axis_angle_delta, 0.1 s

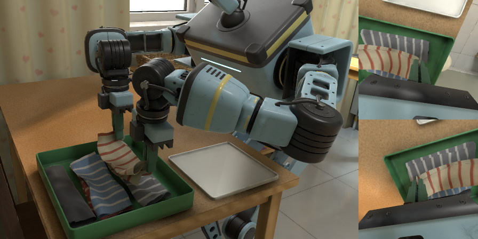R 528 -5 92, 1 7 -100, 14 99 7, 4. L 545 169 90, -2 -8 -100, 14 99 -8, 3. Base. Camera 934 747 506, -58 -71 -40, -79 61 5

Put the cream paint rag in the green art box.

right position: -0.8 0.1 -1.2; rotation: 0.84 0.52 -0.13 0.1; gripper: 0.1
left position: -0.8 0.1 -1.2; rotation: -0.08 0.78 -0.62 0.1; gripper: 0.2
base: 0.0 0.0 0.0
